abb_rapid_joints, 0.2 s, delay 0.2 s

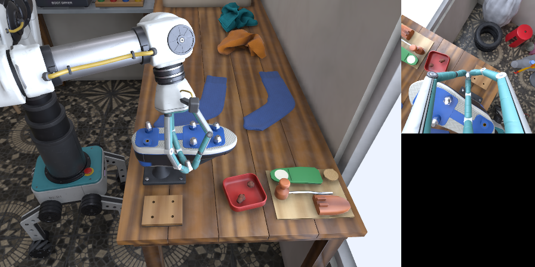R joints 0 101 9 103 -99 89 24, 459 -559 166, 10 -32 -94, -98 13 -15, 11, tips 0 -11 198, 10 6 198, -12 7 198. Torso joints 275. Base. Camera 384 -1011 710, 16 70 -70, 98 -21 1
MoveAbsJ [0.3,101.1,8.6,103.3,-98.8,89.2,23.9], vmax, fine, tool0;
g_MoveTo 11.2;
Set_thumb [0.0,-10.8,198.1];
Set_index [9.9,6.2,198.3];
Set_middle [-11.6,6.9,198.4];
Set_torso [274.6];
Set_base [0.0,0.0,0.0];

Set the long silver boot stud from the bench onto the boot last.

MoveAbsJ [10.8,100.7,1.8,108.8,-96.8,93.2,-28.3], vmax, fine, tool0;
g_MoveTo 10.3;
Set_thumb [0.0,7.5,191.1];
Set_index [-12.7,-7.5,187.0];
Set_middle [12.4,-6.1,187.4];
Set_base [0.0,0.1,0.0];
